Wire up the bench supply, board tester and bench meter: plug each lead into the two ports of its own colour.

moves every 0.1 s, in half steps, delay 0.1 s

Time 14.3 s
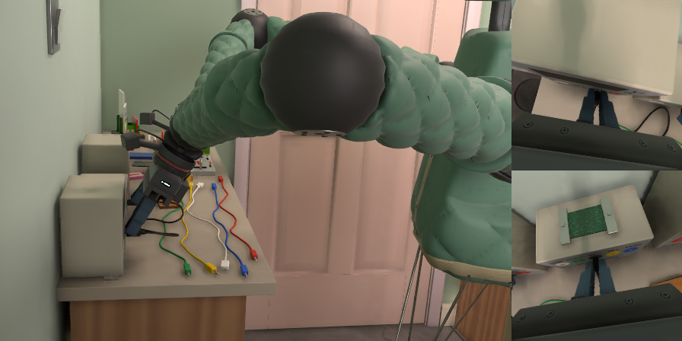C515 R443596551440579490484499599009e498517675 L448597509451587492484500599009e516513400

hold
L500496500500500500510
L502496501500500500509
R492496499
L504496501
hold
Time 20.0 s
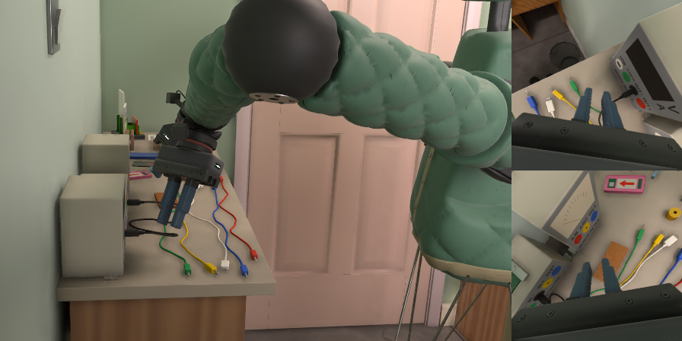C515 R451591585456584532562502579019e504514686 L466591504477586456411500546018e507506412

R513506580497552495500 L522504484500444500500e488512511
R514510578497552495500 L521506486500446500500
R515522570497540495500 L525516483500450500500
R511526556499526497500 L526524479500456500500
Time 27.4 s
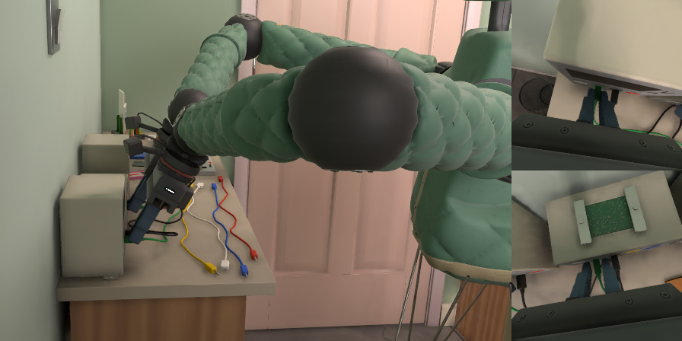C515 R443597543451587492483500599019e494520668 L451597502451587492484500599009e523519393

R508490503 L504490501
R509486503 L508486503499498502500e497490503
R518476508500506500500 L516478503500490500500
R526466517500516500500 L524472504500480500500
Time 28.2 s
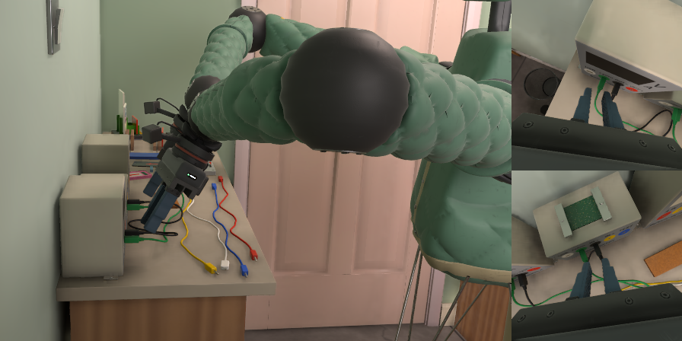C515 R451591552450586503506500600019e497515672 L458591502453586481461500592019e521515396

R538498589500554500500 L550498496500448500500
R538500589500556500500 L552498496500446500500
R540500589501556498500e515502530 L552500496500446500500
R538500589501554498500 L550500496500448500500
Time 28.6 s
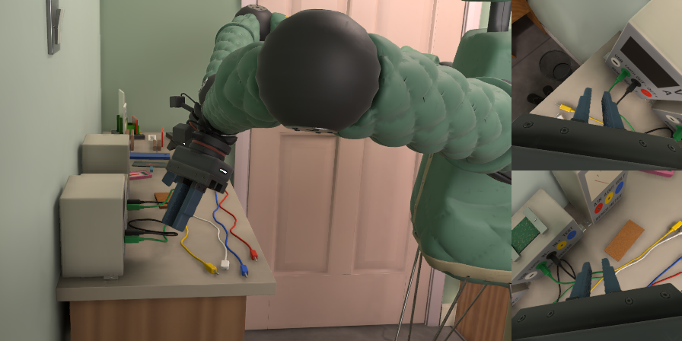C515 R458591568453586519540501592019e501514680 L467591501462586466432499574019e515511402

R538498589500554500500 L551498498499448497500
R539500591500556500500 L551498498499446497500
R537500590501556498500e524504542 L551498498500446500500e484500516
R539502587501556498500e529472533 L552500496500448500500e488500511
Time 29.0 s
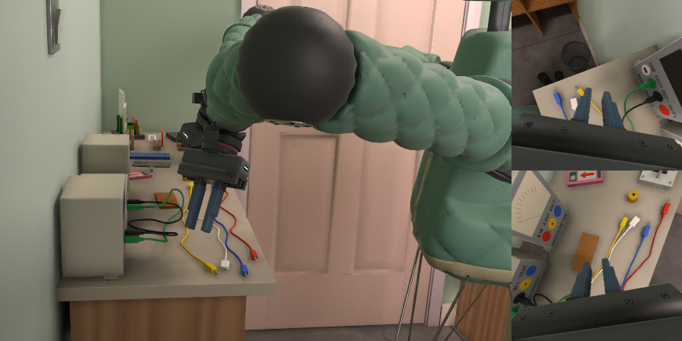C515 R466591587465587536573501568019e506515689 L478591500479586454409500542019e511511406

R539502585500554500500e533470534 L550504496500448500500e491506508
R535506579500550500500e533476534 L548510495500450500500e492514504
R530520573501540498500e528478528 L549520497500458500500e494520500
R525526559501526498500e521494526 L547526499500470500500e494520500
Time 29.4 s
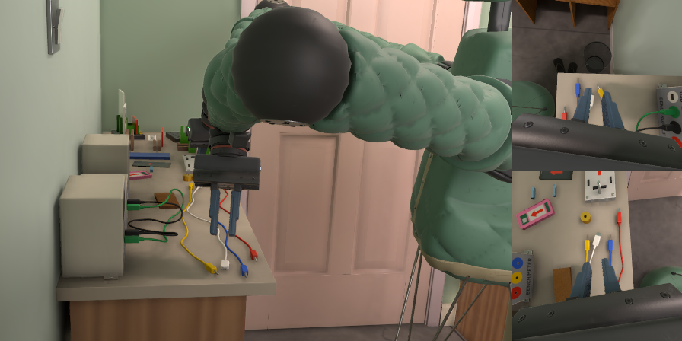C515 R474593608485587547596501529019e514509698 L490593499500587450400500499019e510512407

R518526540500516500500 L537524497500478500500
R512520527500508500500 L526516498500486500500
R506508513 L513506500
hold
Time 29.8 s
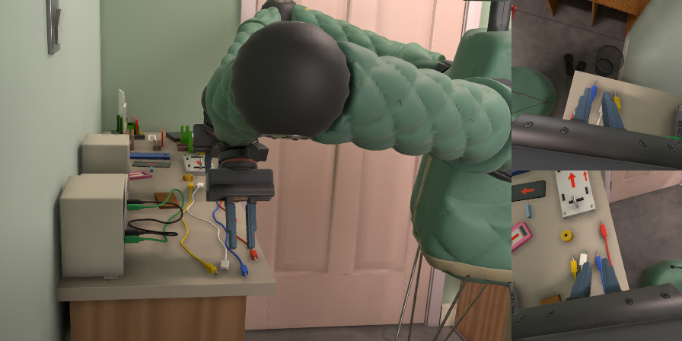C515 R478598617492587549599500516019e518508703 L498598498509587451402500481019e510515406

hold
R490490499500502500500 L491490503500490500500
R478482497500504500497 L478482503500480500497
R461478496500506500500 L463478503500468500500
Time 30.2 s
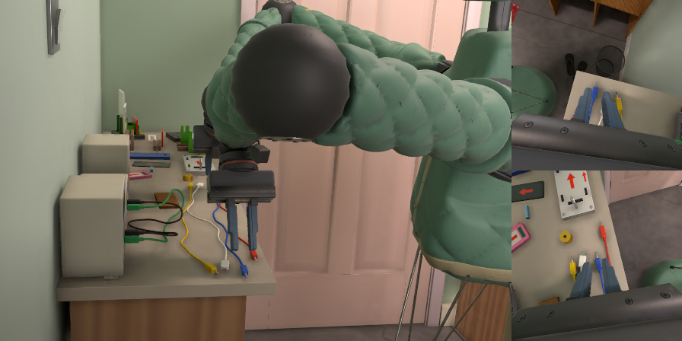C515 R477598617492587549599500515019e518508703 L497598498511587451402500478019e510515406

R453480495500508500500 L455478502500460500500
R456496494500506500500 L455492502500464500500e491500509
R466512495499504502500 L464510501500472500500e487504513
R479518499 L476518503500480500500
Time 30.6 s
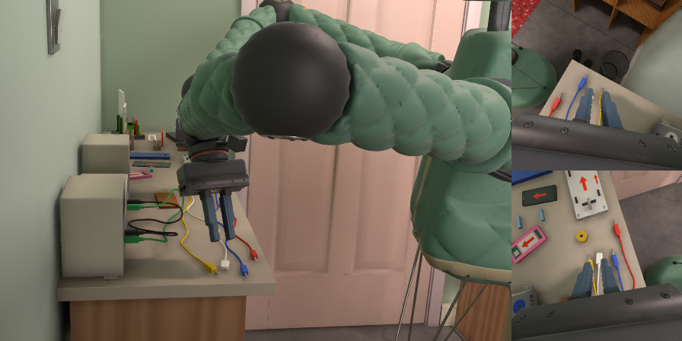C515 R468595616495587550599499510016e515508700 L488595498523587456411500454016e510515406

R489514501 L487514502499490502500
L496506501499496502500
R502500501500500500500
hold
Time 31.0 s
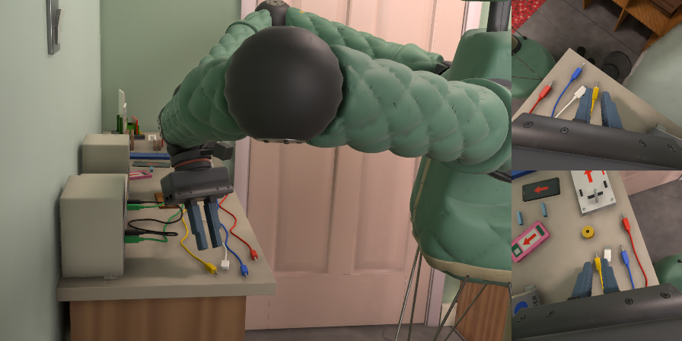C515 R465598615495587550600500509016e514510699 L484598498527587458416500446016e509516407

L501498503
L501498503
hold
R501500509 L504498501
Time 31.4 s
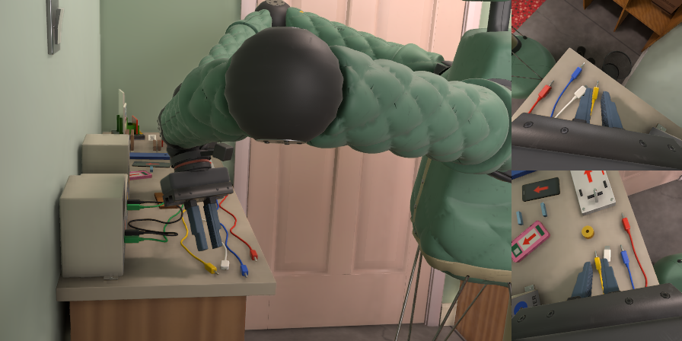C515 R465598615495587550600500509016e513510698 L484599498527587458416500445016e508516407

R499502523 L502502501
R495508534 L502506501500498500500
R493512540e510510516 L502510501
R495516534 L502512501500498500500
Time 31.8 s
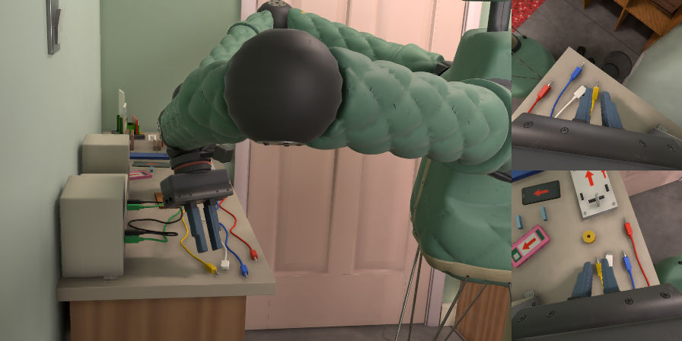C515 R464599618495587550600500509016e515511701 L484599498527587458416500445016e508517407

R497520520 L502512501500498500500
R501524509 L502512501500498500500
R501520503 L502510501
R502512501 L502508501
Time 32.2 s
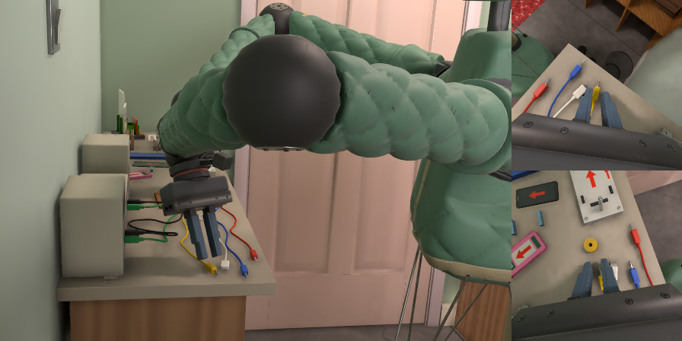C515 R463605624496587550600500509016e517513704 L484603498528587459417500444016e508518407

R502504501 L502506501
R504498499 L502506501
R506498494 L502506501
R508498488 L502504501
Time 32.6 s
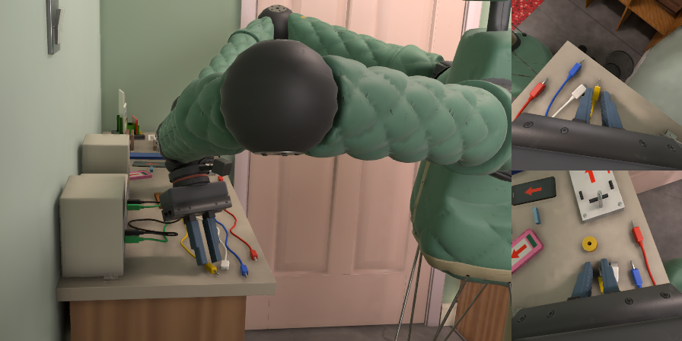C515 R463606624495587550600500509016e516514704 L484605498528587459417500444016e507519407

R506498481 L501502503
R506498477 L501502503
R504500476
R503500478 L502500501
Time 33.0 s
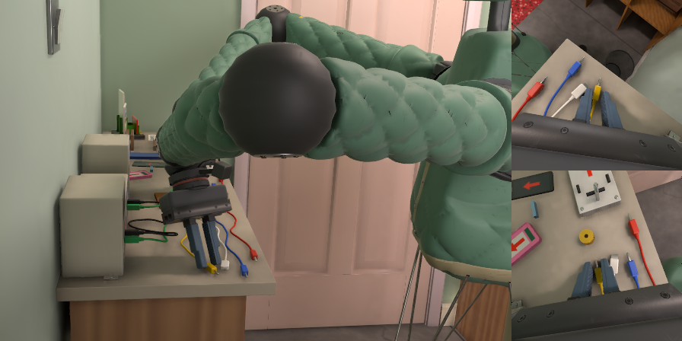C515 R464607620495587550600500509016e514514701 L484606498528587459417500444016e507520407

R504500482 L502500501
R504500489 L504500501
hold
R503500499500500500484 L502500501500500500484
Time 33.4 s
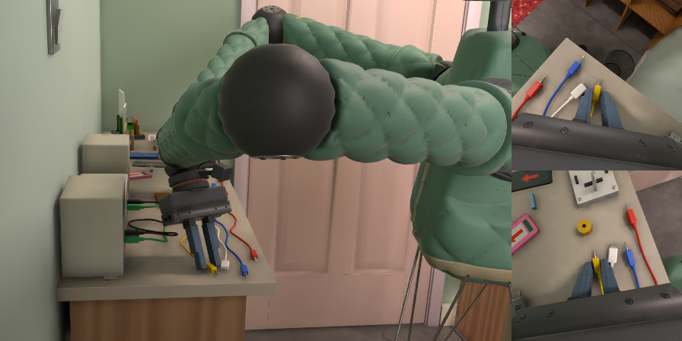C515 R464607616495586550600500509016e512515698 L484607498528587459417500444016e507520407

L502500501
hold
hold
hold
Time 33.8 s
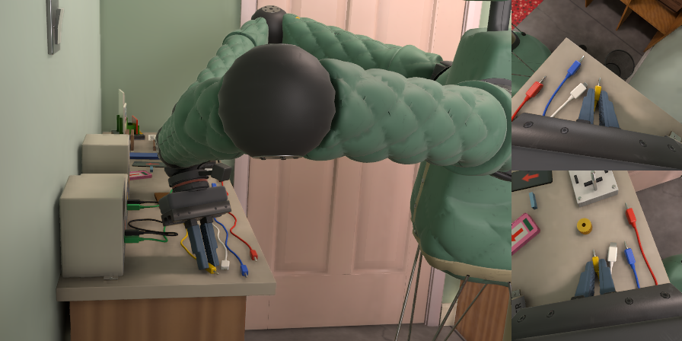C515 R464607616495586550600500509009e511515698 L484607498528587459417500444009e507520407

hold
R500492500498492499500 L501486504500508500500
R499484497498484499500 L499470510500516500500
R499474497500474500500 L495450515500528500500e485474525
R497470497500466500500 L493440521500538500500e484464528
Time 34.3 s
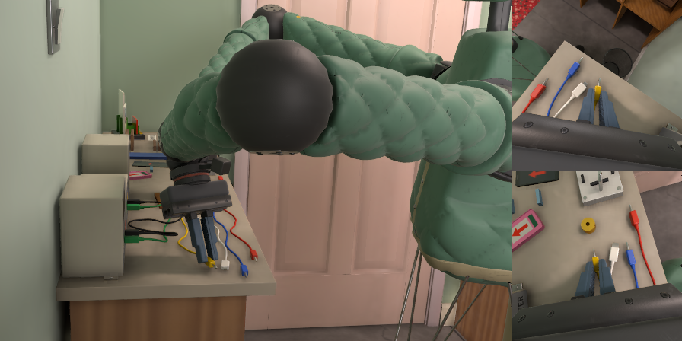C515 R464605615492587549598500517009e512514698 L483603499525587457413500451009e506519408

R494470494499462502500 L487444534499544502500
R489474488499460502500e506484500 L479458544499550502500
R486482485500458500500e504486499 L473478554498552499500
R485486482500458500500 L469490561500552500500
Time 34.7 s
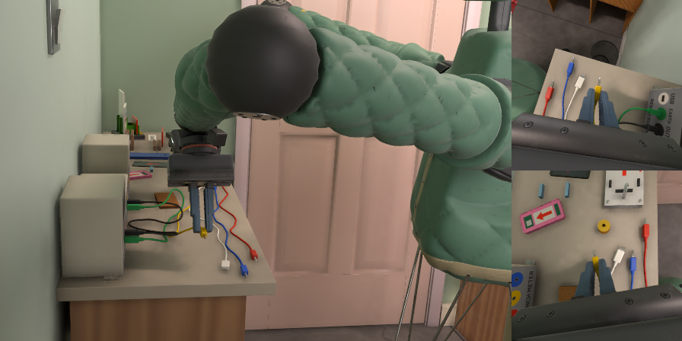C515 R462600614479586546591500541009e515509700 L480594505511587451402500479009e503512414

R485490482500458500500 L468494565500552500500
R485492482500460500500 L471496562500552500500e463492555
R483492482500460500500 L470498564500552500500e465492556
R484494480497460501500 L468496563502550501500e470492551
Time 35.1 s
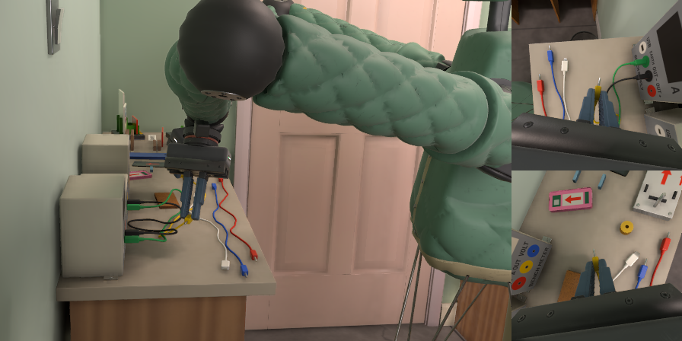C515 R458598609465586536571500570009e516507701 L472593520489586451403501523009e495508427

R484496480497458501500 L468496563502552501500
R484494480500458500500 L469496561499552502500
R482494479500458500500 L470496564500552500500
R480494479500460500500 L468496563502552501500
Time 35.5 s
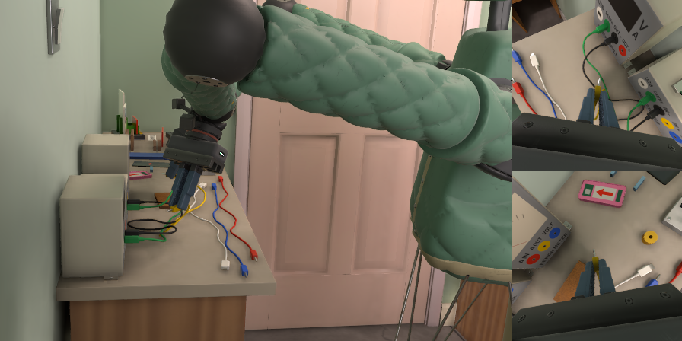C515 R454597605456587523546500589009e518507703 L465593534471586458418501558009e489506436

R482494479500460500500e504506508 L468496563502552501500e486500529
R482494477500458500500e504506508 L469496561502552501500e488500530
R482494477499458502500e505508510 L469496561500552500500e487504521
R482494479499458502500 L470498559500552500500e487508519
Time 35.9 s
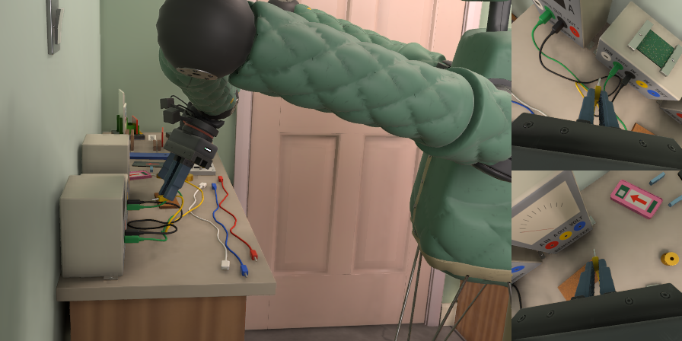C515 R449597600451587509517500599009e520507705 L458592548458587473447501585009e486505442

R481496481500462500500 L472500554502548501500
R482496484500466500500 L473502544502542501500
R482498485500474500500 L476510528502530501500
R478498489498482499500 L475516517500518500500
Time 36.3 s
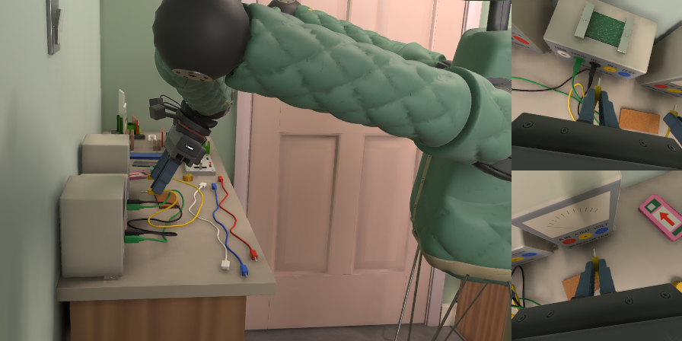C515 R445597596450586495490499599009e521508707 L451593558452587488477501597009e485506445

R482500492498492499500 L480518508500508500500
R487500496500496500500 L486514504502504501500
L494506500
R499496497 L499500497
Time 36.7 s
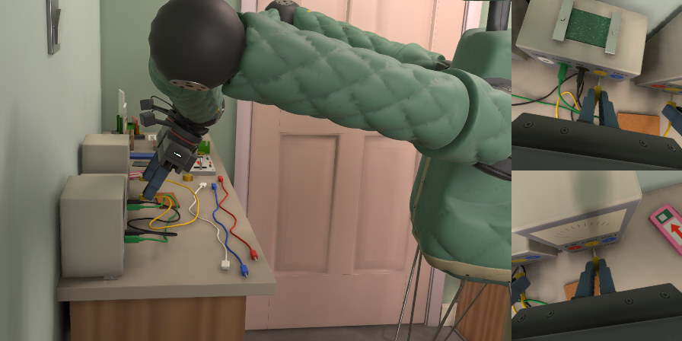C515 R441597595451587492483500599009e521509707 L447597560451587492484500599009e484509445

hold
hold
R502498501
hold
L503498499
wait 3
R501496498 L499496497
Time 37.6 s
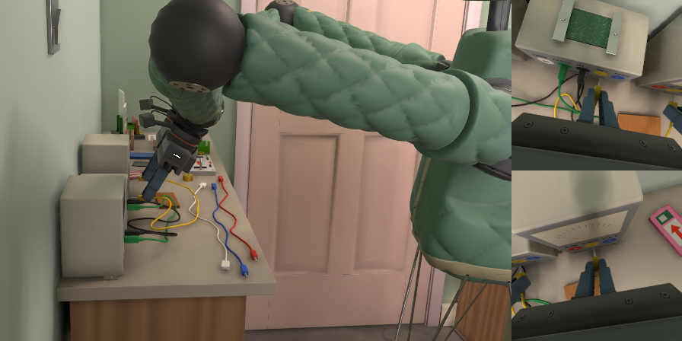C515 R441597595451587492484500599009e520509707 L447597560451587492484500599009e484509445

R497496497 L495496496
R492496497 L491496497499500502500
R491496497 L490498499
R491498497499500502500 L490498499
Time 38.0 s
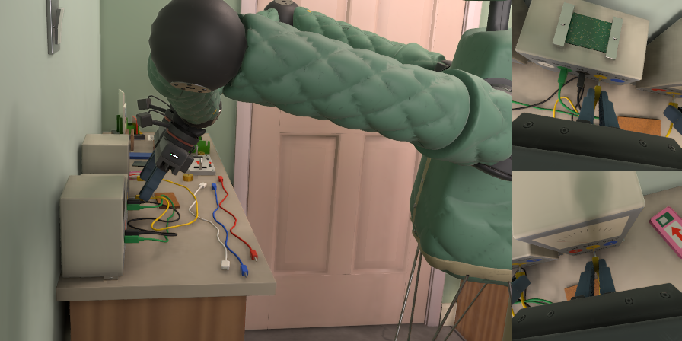C515 R439597594451587492484500599009e520509706 L445597559451587492484500599009e484509445

R491498497 L488498498499500502500
R486498497499500502500 L484498497
R480498496499500504500 L480498496499500504500
R476498496500500506500 L474498496
